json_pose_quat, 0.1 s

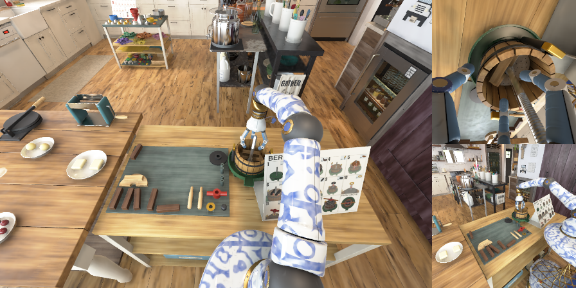R 625 -12 140, -20 3 -98, -97 15 20, 81, tips 0 -65 147, 35 20 147, -36 20 146. Base. Camera 19 153 795, 68 1 -74, 2 -100 0
{"arm": {"position": [0.625, -0.012, 0.140], "rotation": [0.065, 0.647, -0.755, -0.078], "gripper": 0.081, "thumb": [0.000, -0.065, 0.147], "index": [0.035, 0.020, 0.147], "middle": [-0.036, 0.020, 0.146]}, "base": [0.000, 0.000, 0.000]}

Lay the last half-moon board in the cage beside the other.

{"arm": {"position": [0.625, -0.012, 0.144], "rotation": [0.066, 0.647, -0.755, -0.079], "index": [0.034, 0.020, 0.146]}}
